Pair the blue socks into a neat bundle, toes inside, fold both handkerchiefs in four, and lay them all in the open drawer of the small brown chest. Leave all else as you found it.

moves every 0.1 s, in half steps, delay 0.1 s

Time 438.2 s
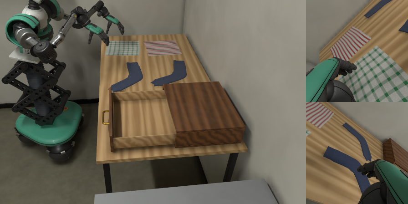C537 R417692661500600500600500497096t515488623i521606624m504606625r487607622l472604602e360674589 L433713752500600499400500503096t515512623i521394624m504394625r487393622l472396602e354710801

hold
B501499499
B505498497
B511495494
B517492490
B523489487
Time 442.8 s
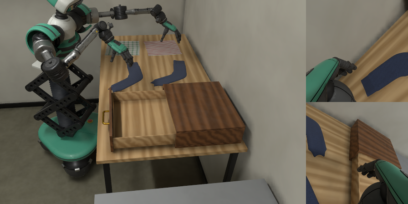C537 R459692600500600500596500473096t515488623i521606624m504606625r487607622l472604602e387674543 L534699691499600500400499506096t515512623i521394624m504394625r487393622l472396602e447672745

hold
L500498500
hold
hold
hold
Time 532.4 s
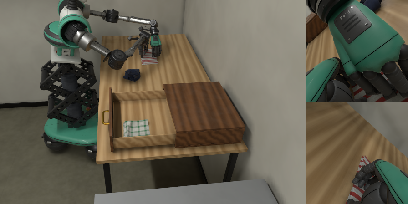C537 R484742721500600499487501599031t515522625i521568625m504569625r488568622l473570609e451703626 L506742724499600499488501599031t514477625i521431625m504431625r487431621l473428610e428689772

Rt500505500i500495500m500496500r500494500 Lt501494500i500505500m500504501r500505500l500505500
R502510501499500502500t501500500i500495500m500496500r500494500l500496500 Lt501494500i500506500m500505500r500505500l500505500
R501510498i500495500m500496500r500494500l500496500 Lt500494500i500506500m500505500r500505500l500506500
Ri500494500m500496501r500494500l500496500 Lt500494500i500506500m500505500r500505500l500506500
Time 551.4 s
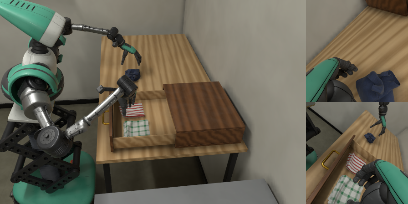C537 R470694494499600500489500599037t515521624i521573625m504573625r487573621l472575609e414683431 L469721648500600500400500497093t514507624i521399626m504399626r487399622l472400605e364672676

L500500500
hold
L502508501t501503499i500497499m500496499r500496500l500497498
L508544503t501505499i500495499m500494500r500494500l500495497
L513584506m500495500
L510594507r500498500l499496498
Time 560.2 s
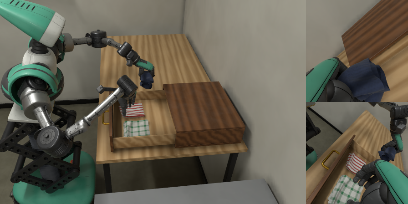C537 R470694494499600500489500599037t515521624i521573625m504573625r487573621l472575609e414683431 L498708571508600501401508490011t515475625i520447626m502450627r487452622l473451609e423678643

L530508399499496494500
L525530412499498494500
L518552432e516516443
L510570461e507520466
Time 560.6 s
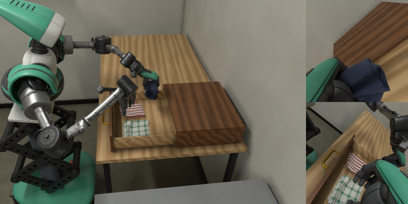C537 R470694494499600500489500599037t515521624i521573625m504573625r487573621l472575609e414683431 L503710554511599502401511488011t515475625i520447626m502450627r487452622l473451609e432679624

L505578482
L502580494
L500578497501500498500m502507496
L500564497t501486497i501502499m501498499r499492501l498493501
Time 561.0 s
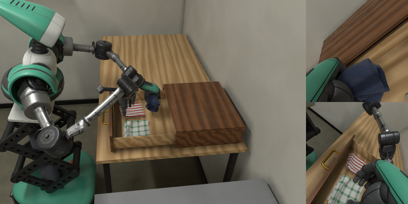C537 R470694494499600500489500599037t515521624i521573625m504573625r487573621l472575609e414683431 L505725548511599502401511488011t515475625i520447626m502450627r487452622l473451609e432684619

L498548499t500501499i501484501m501485500r499480502l497478502
L497526500t500512499i501473499m501471498r499470501l499470501
L499510502t500515499i499475498m501472499r500475499
Lt500515499i499480496m501482498r502485498
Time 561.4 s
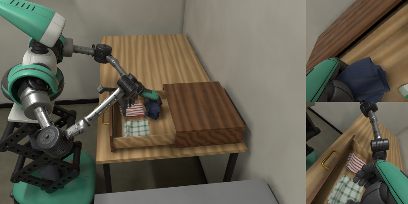C537 R470694494499600500489500599037t515521624i521573625m504573625r487573621l472575609e414683431 L505736548512599502401512488037t515481625i521429627m504429626r486428624l470427612e431689618

L500498500t500506500i500493499m500493499r502493498l502492498
Lt500501500m500499499r501497499
hold
Li500501500
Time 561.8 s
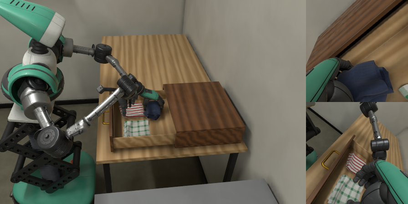C537 R470694494499600500489500599037t515521624i521573625m504573625r487573621l472575609e414683431 L505736548512599502401512488058t515490624i521417625m504417625r488418622l472416609e431689618

Lt500499500i500501500
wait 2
L498496499t500503500i500497500m500497500r500497500l500497500
L498492499t500508500i500492500m500492500r500491500l500495500
L498490499t500510500i500489500m500490500r500489500l500494499
L498488499t500508500i500492500l500495499
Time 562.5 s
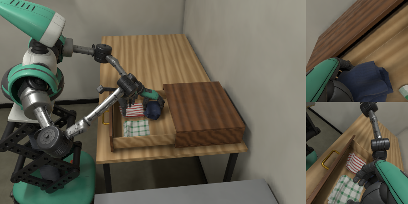C537 R470694494499600500489500599037t515521624i521573625m504573625r487573621l472575609e414683431 L505735547512599502401512488066t515494624i521412625m504412625r488412622l472411609e431689618

L496482499l500495498
L496474499
L496464499e505480503
L496454499e505474503
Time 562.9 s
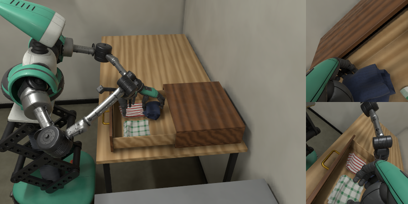C537 R470694494499600500489500599037t515521624i521573625m504573625r487573621l472575609e414683431 L504731547512599502401512488078t515500624i521407625m504407625r487406621l472405607e431688619

L496438499499498502500e506470502
L496422499499498504500e506466499
L486416502500500507500e506464502
L477412505499500509500e503462507
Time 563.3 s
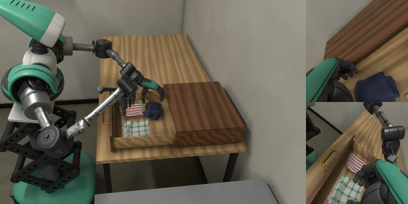C537 R470694494499600500489500599037t515521624i521573625m504573625r487573621l472575609e414683431 L503720547511599502401511487078t515500624i521407625m504407625r487406621l472405607e433682619

L460416511499500509500e498464516
L448416518499500509500
L439422521499500512500
L439428521499500512500
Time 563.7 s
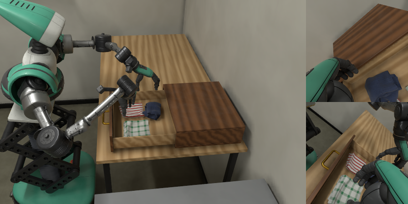C537 R470694494499600500489500599037t515521624i521573625m504573625r487573621l472575609e414683431 L494700550504600501401504487078t515500624i521407625m504407625r488406621l472405607e433675622

L461454514
L484482506
hold
hold
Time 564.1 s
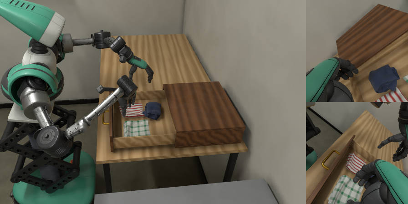C537 R470694494499600500489500599037t515521624i521573625m504573625r487573621l472575609e414683431 L487693552500600500401500488078t515500624i521407625m504407625r488406621l472405607e432671625

hold
hold
hold
hold
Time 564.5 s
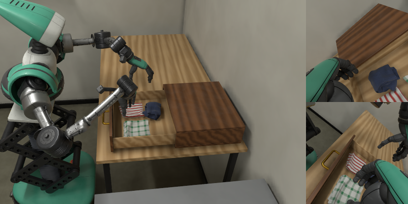C537 R470694494499600500489500599037t515521624i521573625m504573625r487573621l472575609e414683431 L487693552500600500401500488078t515500624i521407625m504407625r488406621l472405607e432671625

hold
hold
hold
hold
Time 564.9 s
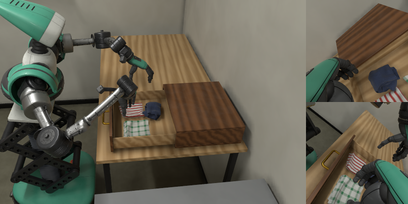C537 R470694494499600500489500599037t515521624i521573625m504573625r487573621l472575609e414683431 L487693552500600500401500488078t515500624i521407625m504407625r488406621l472405607e432671625

done
